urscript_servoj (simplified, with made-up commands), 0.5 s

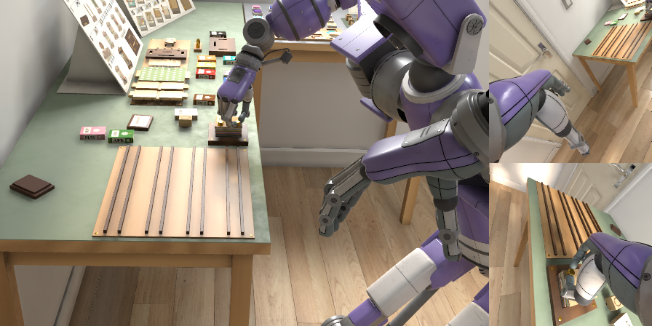R joints 90 129 -86 116 143 -43 -77, 257 -476 36, 0 0 -100, 83 56 0, 6, tips 18 31 106, 18 61 108, 6 44 70, -10 41 61. L joints 139 77 -58 97 116 -100 -15, 421 340 323, 0 -1 -100, -67 75 0, 96, tips 15 12 123, 21 -106 124, 4 -106 125, -13 -107 122. Torso joints 307. Base. Camera 759 738 676, -35 -80 -49, -93 38 4
right: servoj([1.5688, 2.2547, -1.5012, 2.0226, 2.4912, -0.7452, -1.3427])
right: rq_move(238)
right: set_thumb([0.018, 0.031, 0.106])
right: set_index([0.018, 0.061, 0.108])
right: set_middle([0.006, 0.044, 0.070])
right: set_ring([-0.010, 0.041, 0.061])
left: servoj([2.4249, 1.3458, -1.0096, 1.6962, 2.0217, -1.7479, -0.2636])
left: rq_move(0)
left: set_thumb([0.015, 0.012, 0.123])
left: set_index([0.021, -0.106, 0.124])
left: set_middle([0.004, -0.106, 0.125])
left: set_ring([-0.013, -0.107, 0.122])
set_torso([0.307])
set_base([0.000, 0.000, 0.0000])

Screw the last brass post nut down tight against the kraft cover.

right: rq_move(255)
right: set_thumb([0.010, 0.039, 0.106])
right: set_index([0.025, 0.052, 0.107])
right: set_middle([0.006, 0.044, 0.069])
